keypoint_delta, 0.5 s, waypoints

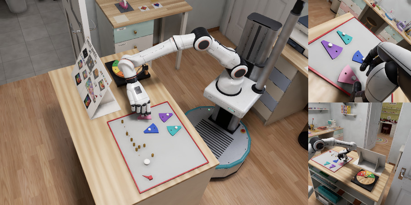R -12 1211 987, 1 100 -3, 50 -3 -87, 20, tips 24 37 155, 24 96 157, 9 62 105, -14 57 94, -30 56 84. Base. Camera 1267, 4 75 66, 100 -5 0

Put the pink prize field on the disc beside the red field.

R503522490495501501506500497t499499501i500499500m500500500r500500499l500500500 B500501500
